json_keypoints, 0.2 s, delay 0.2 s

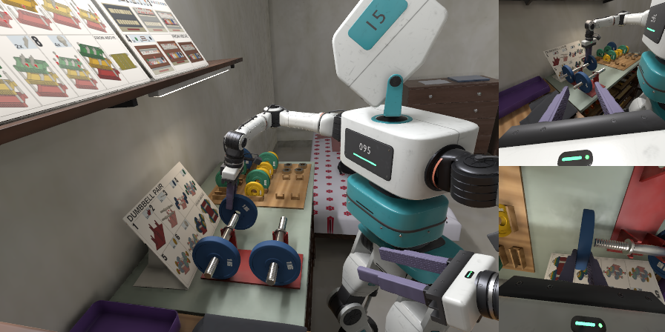R 495 -308 137, 17 -10 -98, 50 87 0, 24. L 325 285 285, 36 -88 -30, -93 -38 0, 64. Base. Camera 638 640 695, -22 -89 -40, -96 28 -10
{"right": {"points": [474.7, -296.3, 254.9, 484.4, -327.2, 137.3, 506.2, -289.1, 137.2]}, "left": {"points": [282.1, 390.5, 321.2, 286.6, 268.9, 284.8, 364.2, 300.7, 284.5]}, "base": [0.0, 0.0, 0.000]}

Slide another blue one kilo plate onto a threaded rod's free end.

{"right": {"points": [479.2, -288.9, 258.7, 491.6, -313.4, 141.0, 506.4, -287.4, 140.9]}, "left": {"points": [281.5, 390.9, 321.3, 286.0, 269.2, 284.9, 363.6, 301.0, 284.7]}, "base": [0.0, -0.1, 0.000]}
